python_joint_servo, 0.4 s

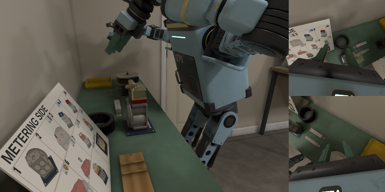R joints 121 83 -88 117 -77 69 -9, 452 -352 1147, 44 38 -82, 69 -72 4, 37. L joints 127 72 -84 121 -84 70 20, 466 272 1216, 54 -35 -76, -55 -84 0, 55. Torso joints 478. Base. Camera 502 892 1276, -19 -92 -35, -98 22 -3
right.servo_j([2.120, 1.448, -1.537, 2.048, -1.349, 1.201, -0.161])
right.gripper.move(0.037)
left.servo_j([2.217, 1.254, -1.459, 2.116, -1.462, 1.228, 0.348])
left.gripper.move(0.055)
torso.move(0.478)
base.move(0.000, 0.000, 0.000)

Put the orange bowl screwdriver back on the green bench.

right.servo_j([2.232, 1.295, -1.514, 2.096, -1.448, 1.214, 0.267])
left.servo_j([2.218, 1.254, -1.458, 2.116, -1.462, 1.228, 0.349])
